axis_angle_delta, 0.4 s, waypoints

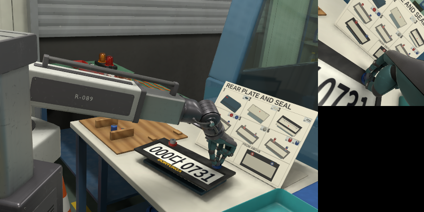R 448 -536 878, 0 2 -100, 82 -58 -1, 14, tips 13 34 121, 24 62 123, 6 63 123, -8 28 66, -17 31 57. Base. Camera -649 -539 1444, 92 19 -34, 22 -97 8

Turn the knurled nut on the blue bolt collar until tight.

position: 0.1 0.2 0.0; rotation: -0.01 0.01 -1.00 44.4; gripper: 0.0; thumb: 0.4 1.6 -0.7; index: -0.2 -1.0 -0.3; middle: -0.1 -1.3 -0.5; ring: 0.0 0.0 -0.3; little: 0.0 0.0 0.0
base: 0.0 0.1 0.0
